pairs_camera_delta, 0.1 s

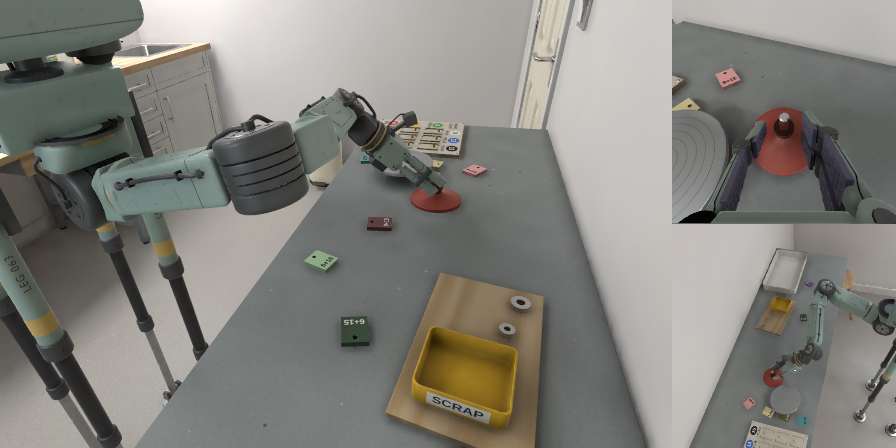R 205 -100 886, 79 49 37, 7 53 -85, 45. Camera 452, -5 -85 -53

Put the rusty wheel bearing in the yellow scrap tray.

position x=+9 y=+5 z=+4 rotation rx=+0.1 ry=+0.0 rz=-0.1
